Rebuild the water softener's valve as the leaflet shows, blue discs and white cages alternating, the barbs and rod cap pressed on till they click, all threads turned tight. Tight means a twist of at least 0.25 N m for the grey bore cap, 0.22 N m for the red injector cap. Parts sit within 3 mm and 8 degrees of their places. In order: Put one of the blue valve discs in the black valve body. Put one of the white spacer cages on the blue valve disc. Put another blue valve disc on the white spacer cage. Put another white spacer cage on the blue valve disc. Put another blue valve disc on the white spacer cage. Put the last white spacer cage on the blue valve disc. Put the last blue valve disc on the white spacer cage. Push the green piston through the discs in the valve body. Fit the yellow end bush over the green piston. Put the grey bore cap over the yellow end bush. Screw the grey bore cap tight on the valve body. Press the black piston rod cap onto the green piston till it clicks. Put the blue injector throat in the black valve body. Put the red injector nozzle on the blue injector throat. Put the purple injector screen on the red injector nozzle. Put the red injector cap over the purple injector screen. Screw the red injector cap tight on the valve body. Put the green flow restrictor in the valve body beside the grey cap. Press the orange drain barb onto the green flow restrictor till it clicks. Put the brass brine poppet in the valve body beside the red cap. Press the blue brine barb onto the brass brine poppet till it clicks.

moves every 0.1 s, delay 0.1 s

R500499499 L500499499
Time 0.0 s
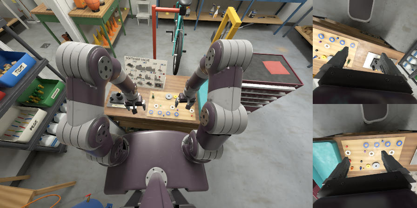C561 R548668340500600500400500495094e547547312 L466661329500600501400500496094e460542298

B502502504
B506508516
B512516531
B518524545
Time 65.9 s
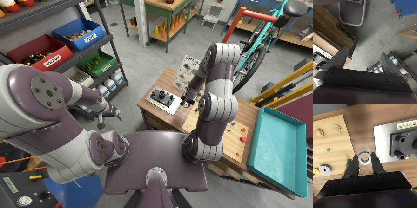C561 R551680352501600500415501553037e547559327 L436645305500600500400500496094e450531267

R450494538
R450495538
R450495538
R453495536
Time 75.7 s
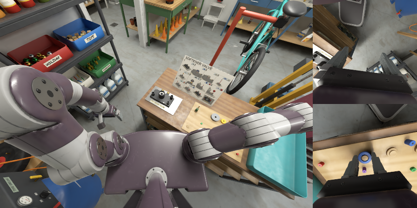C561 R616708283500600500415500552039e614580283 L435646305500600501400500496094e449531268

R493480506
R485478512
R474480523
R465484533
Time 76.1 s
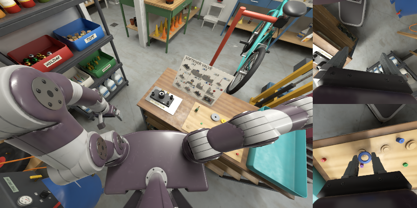C561 R613700286500600500415500552039e611573286 L435646305500600501400500496094e449531268

R459486539
R455485542
R454485543
R454485544
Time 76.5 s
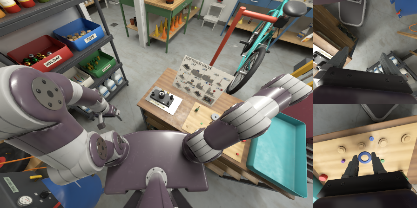C561 R594693304501600499415501552039e592565308 L435646305500600501400500496094e449531267

R454485543
R454485543
R454486543
R455487544
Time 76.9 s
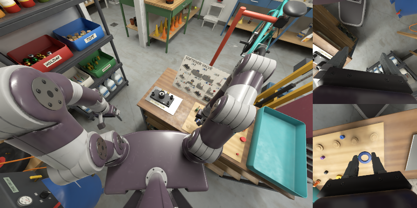C561 R574687322501600499415501552039e569560320 L435646305500600501400500496094e449531267

R455488544
R455490545e456497507 Le500499500
R453491547
R452493546
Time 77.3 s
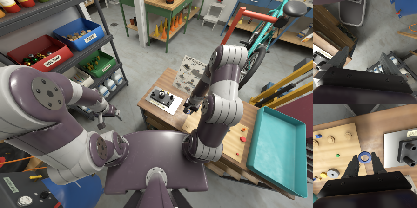C561 R557683338501600499415501552039e554558323 L435646305500600501400500496094e449531267

R452494545
R452495545
R452494546
R453494545
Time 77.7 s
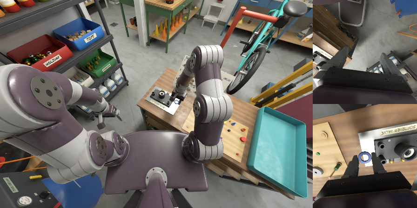C561 R537680358501600499415501552039e540560327 L436645305500600501400500496094e450531267

R455495543
R458496540
R467500532
R477506522
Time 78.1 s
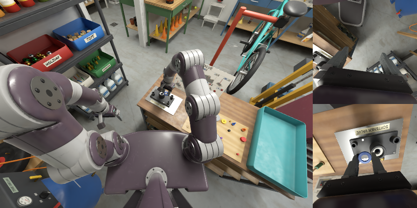C561 R516677378501600499415501552039e527571332 L436646305500600501400500496094e450531267

R488511512
R495513505
R499509501
hold
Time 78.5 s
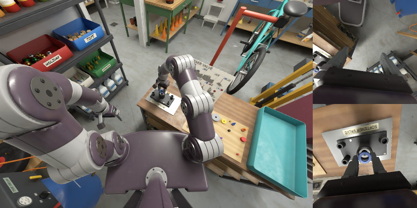C561 R511681382501600500415501552039e525576334 L436646304500600501400500496094e450531267

hold
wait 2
R501499499
R502499499
hold
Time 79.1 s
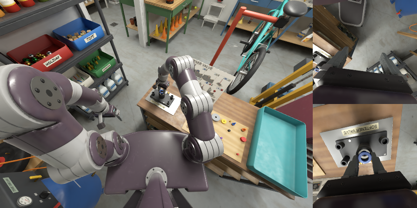C561 R511682382500600500415500552039e525577335 L436646305500600500400500496094e450531267

R502499498
hold
hold
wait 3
R500504500
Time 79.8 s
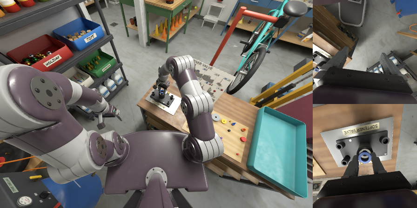C561 R512682382500600500415500552039e525576335 L436646305500600500400500496094e450531267

R500508500
R500508499
R501507499
R501504499
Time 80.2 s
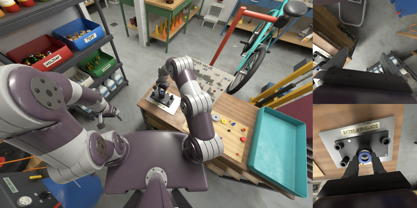C561 R512686382500600500415500552039e525579336 L436646305500600500400500496094e450531267

hold
R500499499
hold
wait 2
R501499499500500501510
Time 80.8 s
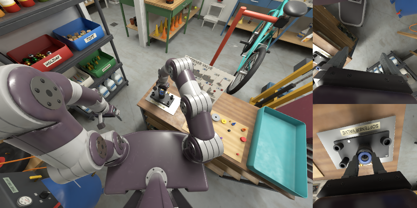C561 R512686382500600500415500552039e525579336 L436646305500600500400500496094e450531267

hold
R501499499500500500500
hold
hold
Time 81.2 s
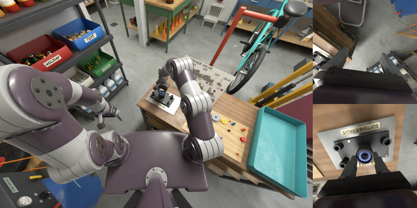C561 R512686382500600500415500552049e525579336 L436646305500600500400500496094e450531267

R500499499
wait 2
R501493499
R502486499500500500471
R505483497
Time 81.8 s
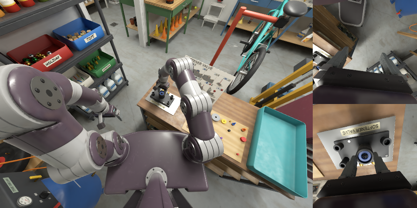C561 R512685382500600500415500552047e525577335 L436646304500600500400500496094e450531267

R510484495
R519489490
R530492486
R542492481
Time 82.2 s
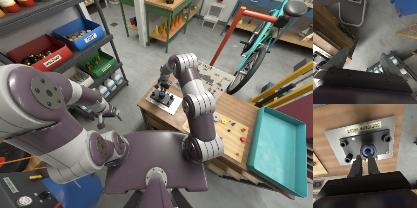C561 R518679380500600500415500552020e530571333 L436646305500600500400500496094e450531267

R552491477
R557490474
R558490473
R558493472
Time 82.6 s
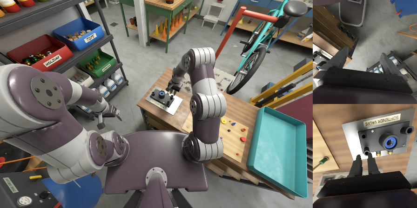C561 R539676370499600500415499552020e544561328 L436646305500600500400500496094e449531267

R559496473
R559500473500500499500
R558502473
R556503474
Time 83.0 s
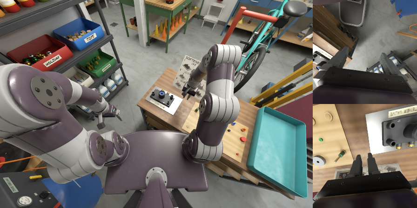C561 R561675361499600500415499552020e556558325 L436646305500600500400500496094e449531268

R552504475
R542507480
R529511486
R516513492
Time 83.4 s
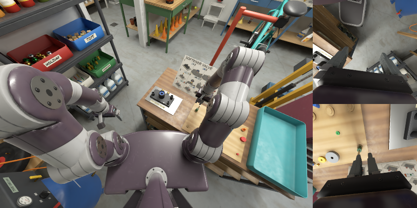C561 R583677351499600500415499552020e570559321 L435645305500600501400500496094e449531268

R507513497
R502508499
hold
hold
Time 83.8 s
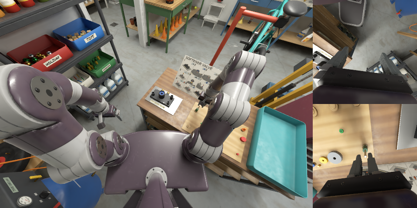C561 R587682349500600500415500552020e574563322 L435645305500600500400500496094e449531267

hold
hold
R499499499
R498499499
hold
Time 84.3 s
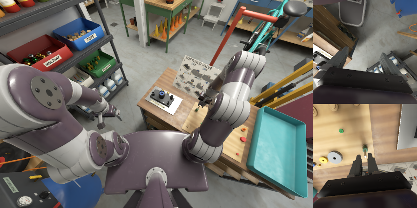C561 R587682349500600500415500552020e573563322 L435645305500600500400500496094e449531268

hold
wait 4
R501505500
R501511501
R501519501
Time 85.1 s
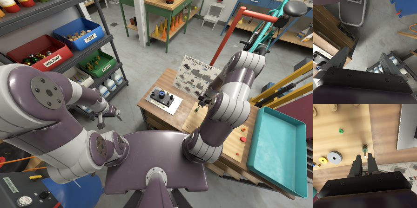C561 R587684349500600500415500552020e574565323 L435645305500600501400500496094e449531268

R500524500
R500522499
R500515499
hold
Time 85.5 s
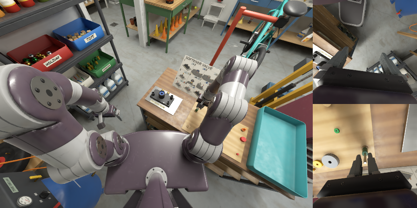C561 R587692350500600500415500552020e575571326 L435645305500600501400500496094e449531267

R499501499
hold
R499499498500500500480
hold
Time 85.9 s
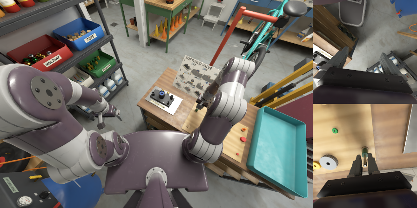C561 R587694350500600500415500552020e576573327 L435645305500600500400500496094e449531268

hold
hold
hold
hold
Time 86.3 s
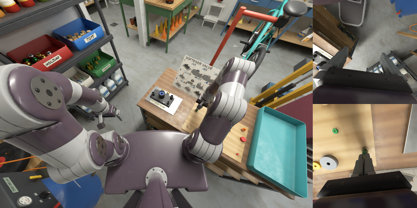C561 R587694350500600500415500552007e576572327 L435645305500600500400500496094e449531267

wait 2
R500492500
R499484500
R495476502
R488472504
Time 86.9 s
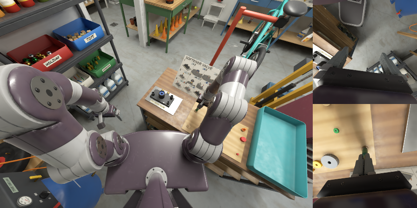C561 R587690350500600500415500552007e574568325 L435645305500600500400500496094e449531267

R474473509
R461477515
R451478521
R445477523
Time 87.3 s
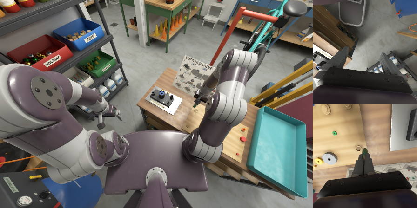C561 R575679355501600500415501552007e562560324 L435645305500600500400500496094e449531268

R443478524
R442479524
R442481524
R441483525
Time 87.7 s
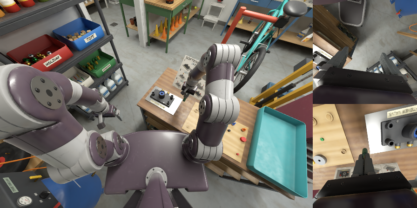C561 R554671364501600500415501552007e550557324 L436646305500600500400500496094e449531267

R440486525
R441487525
R445489523
R451492520
